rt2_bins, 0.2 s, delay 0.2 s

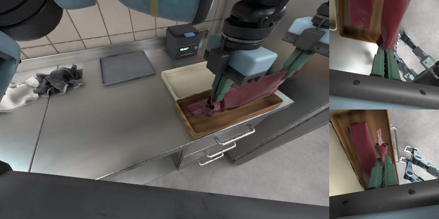R 534 -323 179, -4 -2 -100, -88 -47 4, 4. L 418 -103 179, -5 -2 -100, -89 -45 6, 3. Base. Head 6 53. Camera 199 5 393, 60 6 -79, 10 -100 0

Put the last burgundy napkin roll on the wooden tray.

0 128 128 128 128 128 128 255 128 128 128 128 128 128 255 128 128 128 128 128
